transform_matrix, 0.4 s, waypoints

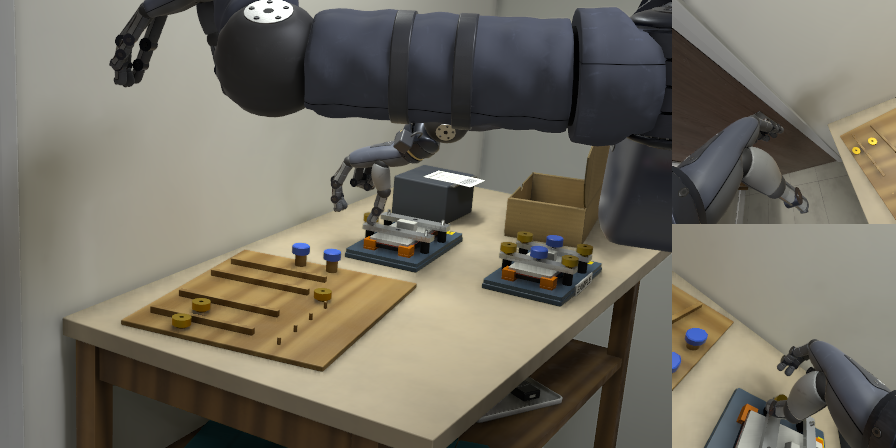R 554 -569 69, 20 -4 -98, 96 -20 21, 45, tips 17 13 125, 24 74 126, 6 74 126, -10 41 66, -21 39 59. L 609 -3 358, 0 0 -100, -100 0 0, 96, tips 15 12 123, 21 -106 124, 4 -106 125, -13 -107 122, -28 -104 102. Base. Camera 72 1142 578, 28 -92 -29, -95 -30 6
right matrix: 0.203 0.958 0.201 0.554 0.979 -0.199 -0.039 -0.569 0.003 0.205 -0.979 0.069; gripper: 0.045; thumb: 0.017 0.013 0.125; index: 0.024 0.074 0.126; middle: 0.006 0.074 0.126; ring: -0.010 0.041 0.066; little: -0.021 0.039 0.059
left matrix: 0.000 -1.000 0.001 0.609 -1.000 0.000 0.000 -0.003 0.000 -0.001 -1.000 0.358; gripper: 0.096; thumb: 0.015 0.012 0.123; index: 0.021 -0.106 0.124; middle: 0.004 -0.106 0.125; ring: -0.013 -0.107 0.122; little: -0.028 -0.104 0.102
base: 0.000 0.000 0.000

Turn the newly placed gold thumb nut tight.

right matrix: 0.205 0.958 0.202 0.572 0.979 -0.202 -0.039 -0.604 0.003 0.206 -0.979 0.069; gripper: 0.036; thumb: 0.015 0.022 0.125
left matrix: 0.000 -1.000 0.000 0.611 -1.000 0.000 0.000 -0.003 0.000 0.000 -1.000 0.357
base: 0.000 0.000 0.001
